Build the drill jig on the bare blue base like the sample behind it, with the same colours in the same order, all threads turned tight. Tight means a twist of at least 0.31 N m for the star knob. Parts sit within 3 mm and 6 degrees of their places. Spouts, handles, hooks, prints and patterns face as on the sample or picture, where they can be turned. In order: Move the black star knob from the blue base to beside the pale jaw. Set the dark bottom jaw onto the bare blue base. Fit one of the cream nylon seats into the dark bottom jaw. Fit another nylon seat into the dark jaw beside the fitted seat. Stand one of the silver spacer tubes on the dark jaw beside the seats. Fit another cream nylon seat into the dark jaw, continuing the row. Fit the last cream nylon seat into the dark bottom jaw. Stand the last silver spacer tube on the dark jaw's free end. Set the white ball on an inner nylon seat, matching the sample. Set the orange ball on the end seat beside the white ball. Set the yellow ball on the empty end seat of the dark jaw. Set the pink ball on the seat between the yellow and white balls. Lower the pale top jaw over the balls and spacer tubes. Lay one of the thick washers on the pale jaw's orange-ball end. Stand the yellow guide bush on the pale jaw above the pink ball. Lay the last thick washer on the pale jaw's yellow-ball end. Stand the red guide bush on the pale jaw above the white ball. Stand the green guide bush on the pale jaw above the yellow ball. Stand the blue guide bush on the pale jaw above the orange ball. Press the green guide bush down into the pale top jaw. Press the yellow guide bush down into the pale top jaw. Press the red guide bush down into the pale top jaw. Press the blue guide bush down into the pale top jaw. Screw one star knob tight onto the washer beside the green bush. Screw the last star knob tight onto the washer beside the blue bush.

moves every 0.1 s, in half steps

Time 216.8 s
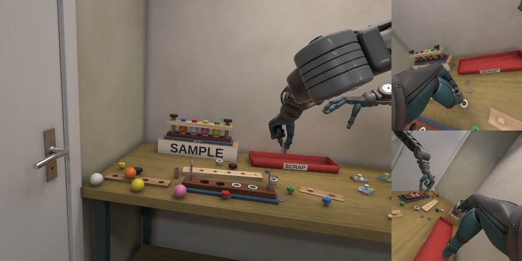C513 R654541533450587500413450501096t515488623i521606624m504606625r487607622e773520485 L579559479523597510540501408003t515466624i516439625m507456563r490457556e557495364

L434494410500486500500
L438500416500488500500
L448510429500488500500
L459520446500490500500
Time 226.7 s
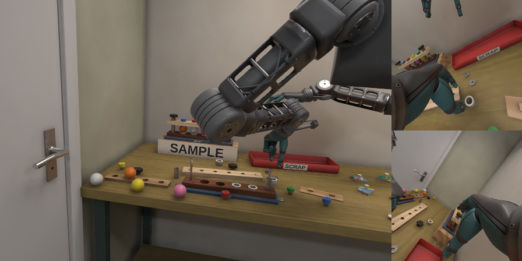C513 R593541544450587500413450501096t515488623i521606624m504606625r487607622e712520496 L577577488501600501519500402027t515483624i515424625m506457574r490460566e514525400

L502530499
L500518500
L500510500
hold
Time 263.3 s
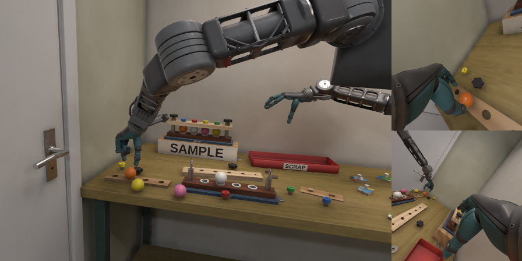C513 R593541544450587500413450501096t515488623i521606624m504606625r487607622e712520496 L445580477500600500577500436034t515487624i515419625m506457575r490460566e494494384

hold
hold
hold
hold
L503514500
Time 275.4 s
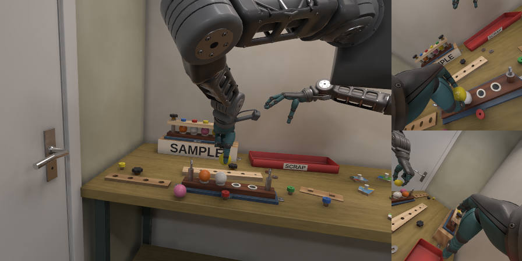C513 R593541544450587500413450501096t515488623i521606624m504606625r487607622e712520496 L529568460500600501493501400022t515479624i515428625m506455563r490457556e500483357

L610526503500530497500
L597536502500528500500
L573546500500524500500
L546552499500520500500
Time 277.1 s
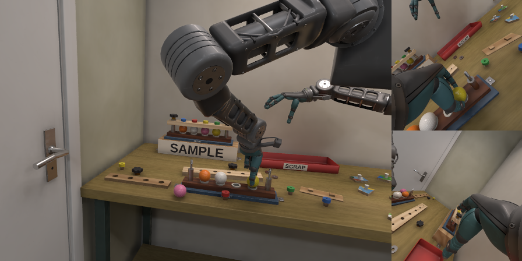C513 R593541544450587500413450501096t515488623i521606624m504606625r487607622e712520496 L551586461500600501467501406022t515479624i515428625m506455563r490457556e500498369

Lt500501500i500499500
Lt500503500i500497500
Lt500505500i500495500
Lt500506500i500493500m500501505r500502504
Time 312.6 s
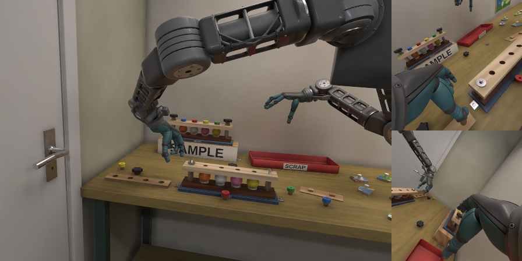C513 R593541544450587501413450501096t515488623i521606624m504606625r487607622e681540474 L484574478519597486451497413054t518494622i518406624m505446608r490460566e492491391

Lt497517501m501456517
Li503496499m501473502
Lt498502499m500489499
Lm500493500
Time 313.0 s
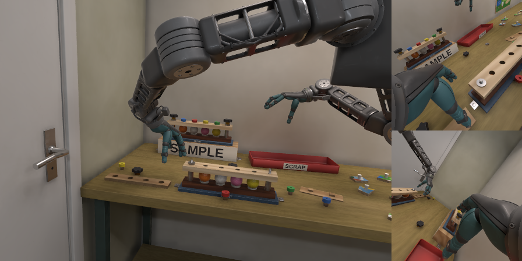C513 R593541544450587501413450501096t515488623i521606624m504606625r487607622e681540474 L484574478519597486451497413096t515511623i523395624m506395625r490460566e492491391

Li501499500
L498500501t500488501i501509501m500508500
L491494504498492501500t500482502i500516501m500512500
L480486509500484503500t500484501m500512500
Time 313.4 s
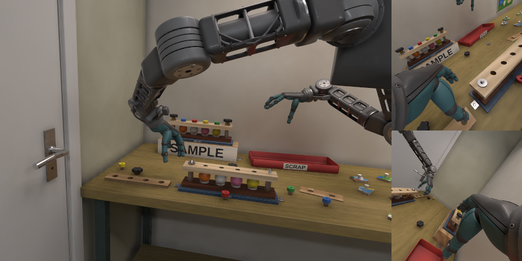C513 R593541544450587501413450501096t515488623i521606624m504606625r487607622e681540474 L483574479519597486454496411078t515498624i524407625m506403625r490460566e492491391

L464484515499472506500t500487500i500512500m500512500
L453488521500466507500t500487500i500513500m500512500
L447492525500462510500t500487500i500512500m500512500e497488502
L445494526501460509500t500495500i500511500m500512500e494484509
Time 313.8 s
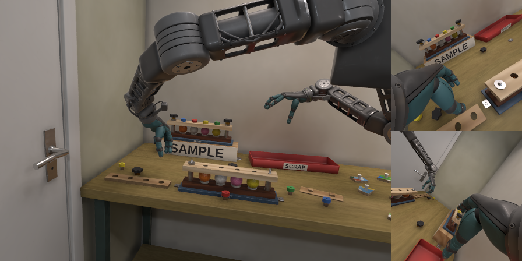C513 R593541544450587501413450501096t515488623i521606624m504606625r487607622e681540474 L473571483517598490476494403048t515483624i524422625m506418625r490460566e492489391

L442496526500460507500t500498500i500505500m500511500
L442498526500460507500t500498500i500504500m500505500
L445500526500460510500i500501500m500503500
L445500526500460510500t500499500i500501500
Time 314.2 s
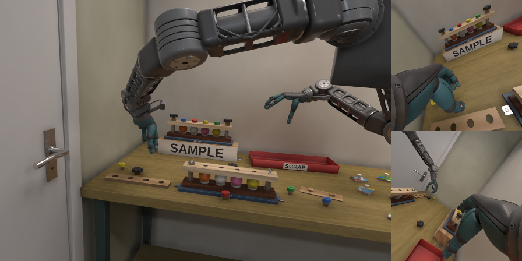C513 R593541544450587501413450501096t515488623i521606624m504606625r487607622e681540474 L463571488515599494501494400040t515481624i524427625m506426625r490460566e491486394

L442500526500460510500t500494499i500504499m500504499r500500499
L442502526499460508500t500497500i500502500m500502500r500499500
L444502528500460510500t500499500i500499500m500499500r500500501
L445504526501460509500e497486541
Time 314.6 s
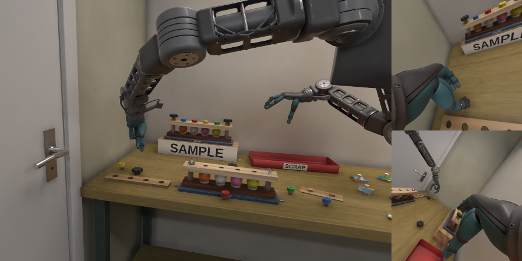C513 R593541544450587501413450501096t515488623i521606624m504606625r487607622e681540474 L450571494510599497532494405035t515478624i524428625m506428625r490460566e491485399

L444506525501460509500
L442506526499460508500t500501500
L444510528499460508500
L445514526500462510500
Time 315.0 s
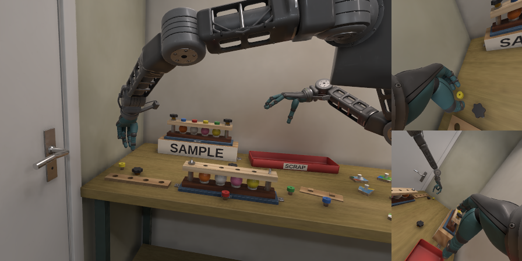C513 R593541544450587501413450501096t515488623i521606624m504606625r487607622e681540474 L439573499506600499557496418037t515479624i524427625m506427625r490460566e492483409

L450518523500464510500
L458522520500466507500
L472526515499472506500
L484528509499478506500
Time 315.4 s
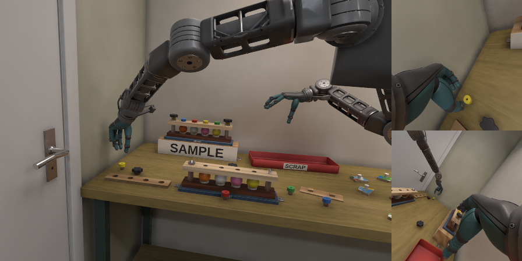C513 R593541544450587501413450501096t515488623i521606624m504606625r487607622e681540474 L432577502502600500572498430037t515479624i524427625m506427625r490460566e495487420

L494526502501486504500
L498522501
L499518498
L500510500
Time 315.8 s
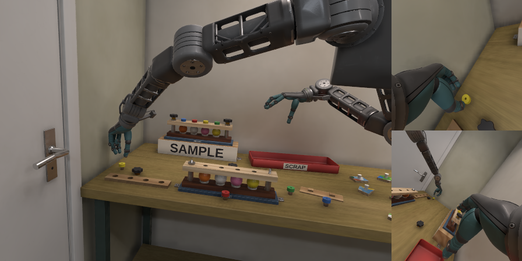C513 R593541544450587501413450501096t515488623i521606624m504606625r487607622e681540474 L431582503501600500576500435037t515479624i524427625m506427625r490460566e497490423

L500504500
hold
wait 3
L503516500498498501500
L503532500
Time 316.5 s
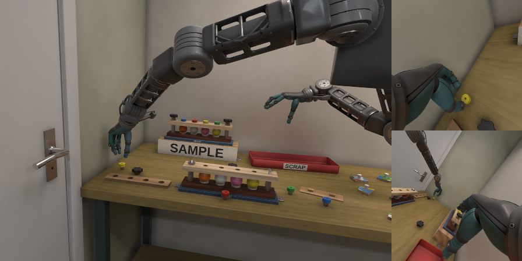C513 R593541543450587501413450501096t515488623i521606624m504606625r487607622e681540474 L431582503500600500576500435037t515479624i524427625m506427625r490460566e498490424

L506544501
L503540500t500495500i500504500m500505500
L501532502
L498524501i500504500m500505500
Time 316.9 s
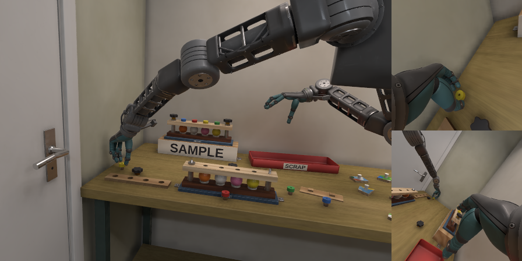C513 R593541543450587501413450501096t515488623i521606624m504606625r487607622e681540474 L432591503500600499577499436031t515476624i524430625m506430625r490460566e503498428

Lt500496500i500504500m500505500
L500506500t500496500i500504500m500505500
Lt500496500i500504500m500505500
Lt500496500i500504500m500505500
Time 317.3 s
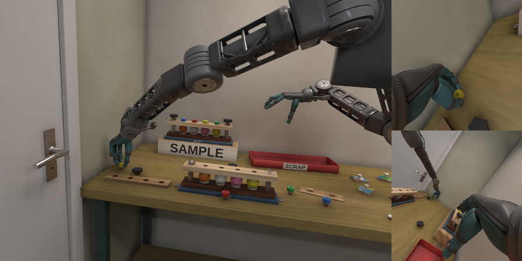C513 R593541543450587501413450501096t515488623i521606624m504606625r487607622e681540474 L432592503500600500577500436021t515471624i524435625m506436625r490460566e504500430

Lt500499500i500504500m501500500
Lt500501500i500504500m500499500
Lt500495499i500501500m500503499
L500502500t501486496i499504498m500508497r500500498
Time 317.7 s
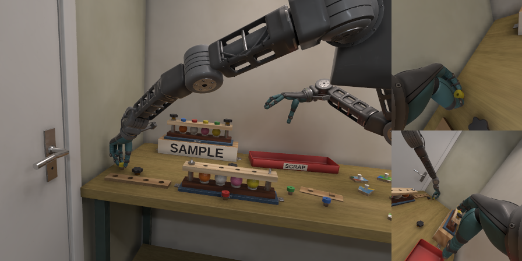C513 R593541544450587501413450501096t515488623i521606624m504606625r487607622e681540474 L432592503500600500577500436020t515472625i524437626m506437625r490460566e504500430

Lt501485496i499504498r500500497
Lt501485495i499506498m500507497r500500497
Lt501484495i499507498m499508497r500500497
Lr500500497
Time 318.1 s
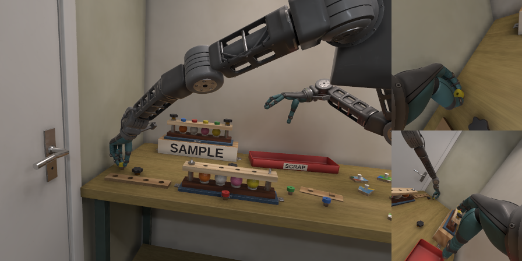C513 R593541544450587501413450501096t515488623i521606624m504606625r487607622e681540474 L432593503500600499577500436017t515469624i524437625m506438625r490460563e505500430

Lt501485496r500500497
L500500500r500500497
hold
Lr500499497
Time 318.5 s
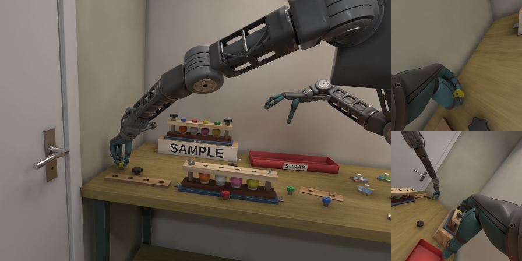C513 R593541544450587501413450501096t515488623i521606624m504606625r487607622e681540474 L432592503500600499577500436017t516469624i524437625m506438625r490460559e505500430

hold
hold
L501478502500502500500r500499499e478470486
L507454503500506500500e459442470
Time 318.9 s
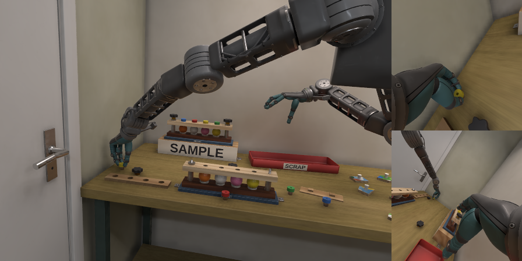C513 R593541544450587501413450501096t515488623i521606624m504606625r487607622e681540474 L432592503500600499577500436017t516469624i524437625m506438625r490459557e504499430

L520428511500510500500t501484495i499508498r500499499
L544420520500516500500t501482494i498509497m500510496r499499499
L573426534500518497500t501480493i498510497m500511496
L588436541500518497500t501479492m500511495e476446470
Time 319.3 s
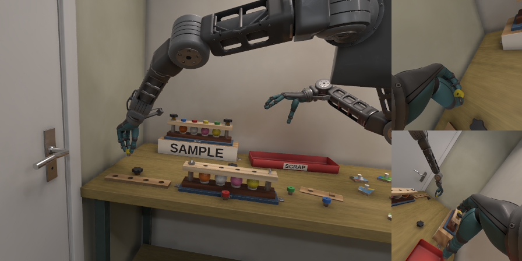C513 R593541544450587501413450501096t515488623i521606624m504606625r487607622e681540473 L440577507500600500570500429016t516469624i523437625m506438625r489457556e495482422

L599448543500518497500
L603456542500518500500i499511496
L609464536500518500500
L612470531502520499500e495474496
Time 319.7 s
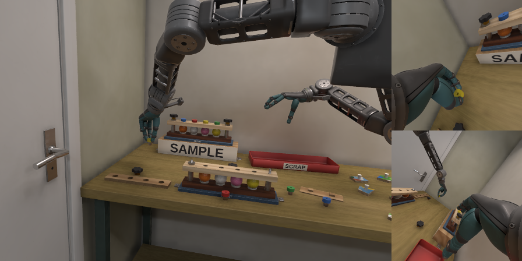C513 R593541543450587501413450501096t515488623i521606624m504606625r487607622e681540474 L457568515500600500562500421016t516469624i524438625m506438625r489457556e492475418

L614474520500520497500e495476493
L615478514500520497500e497480495
L616482501499522498500e496486491
Re494500499 L618486490499522498500e495486486
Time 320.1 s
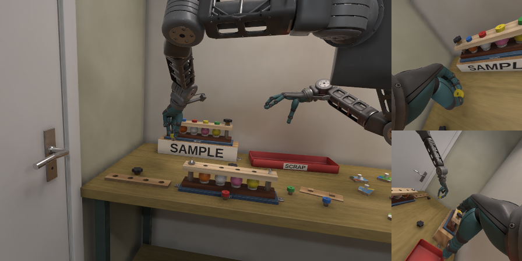C513 R593541544450587501413450501096t515488623i521606624m504606625r487607622e681541474 L483563519500600500549500413016t516469624i525438625m506438625r489457556e492471417

L615488472502522499500e494492477
L611488463502522499500e492494469
L605494448500524497500e491498460
L600494437500524497500e493500459
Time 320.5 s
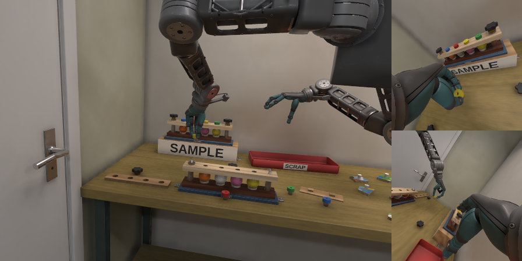C513 R593541544450587501413450501096t515488623i521606624m504606625r487607622e681540473 L505561512500600501534501406016t516469624i525438625m506438625r489457556e490470411

L591496424499522498500e492502447
L585498416499520498500e493502441
L577502409499520498500e494506433
L570502402500520497500e499506430
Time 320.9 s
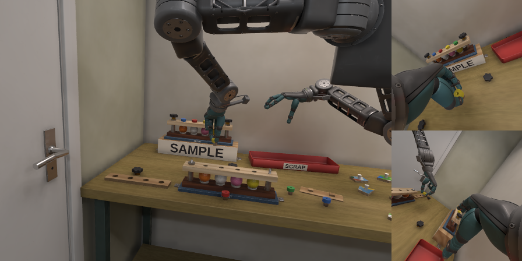C513 R593541544450587501413450501096t515488623i521606624m504606625r487607622e681540473 L523561496501600501520500402016t516469624i525438625m506438625r489457556e489471399

L562504397500518497500e502508420
L557504396502516499500e505506413
L548506402500516500500e514522409
L541512410499514498500e519526408
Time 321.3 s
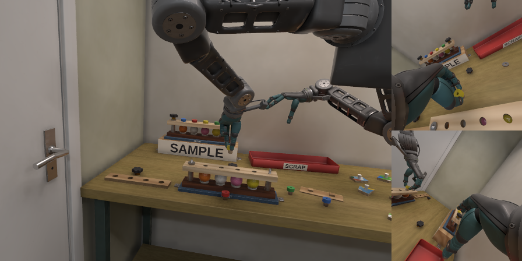C513 R593541544450587501413450501096t515488623i521606624m504606625r487607622e681540473 L534562475501600501509501400016t516469624i525438625m506438625r489457556e490473382

L531516426499512498500e522528421
L522522445499510498500e521526439
L512524469500506500500e511518468
L504524488500504500500e506514491
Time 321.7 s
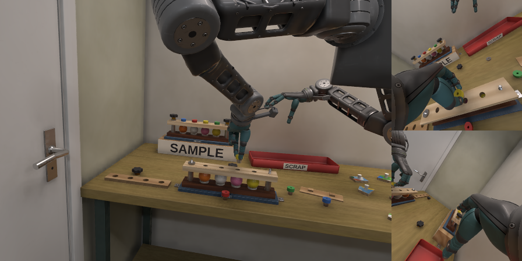C513 R593541543450587501413450501096t515488623i521606624m504606625r487607622e681540473 L539566463501600501502501400016t516469624i525438625m506438625r489457556e494478369

L499518498e500506503
L498510501
hold
hold
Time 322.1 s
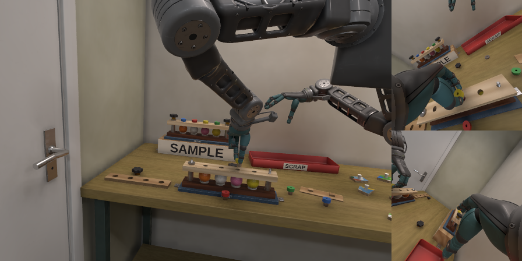C513 R593541543450587501413450501096t515488623i521606624m504606625r487607622e681540473 L539569463501600501501501400016t516469624i525438625m506438625r489457556e494479370

L498504501501500504500
L496506501500500507500
L496506501500500507500
L497504502
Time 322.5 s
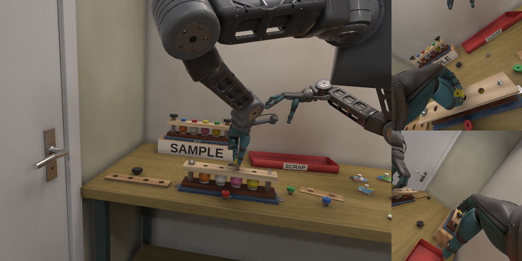C513 R593541544450587501413450501096t515488623i521606624m504606625r487607622e681540473 L538570463498600501501501400016t516469624i525438625m506438625r489457556e494480370

hold
hold
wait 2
L499502498
L499506498
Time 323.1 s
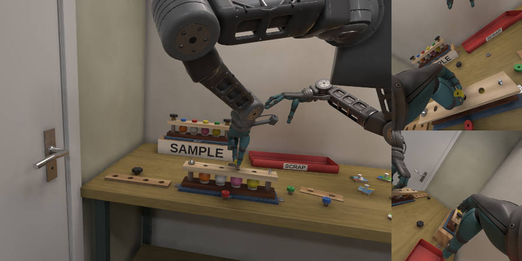C513 R593541544450587501413450501096t515488623i521606624m504606625r487607622e681540473 L538570463497600501501501400016t516469624i525438625m506438625r489457556e494481371

L499508498
L500508500
L500508500
L500510500t502480494i497510497m500512495
